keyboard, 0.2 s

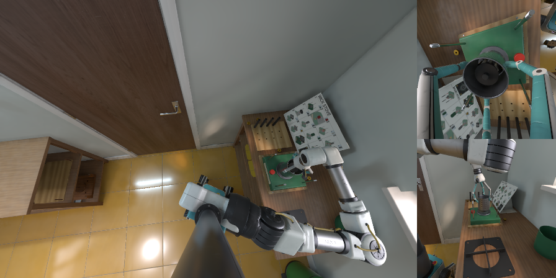R 536 956 186, 22 97 2, -78 16 60, 96, tips 0 -54 199, 48 28 200, -47 28 199. Base. Camera 1136, -1 93 37, 100 1 0

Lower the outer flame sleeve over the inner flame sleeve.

> f10 w1 x15
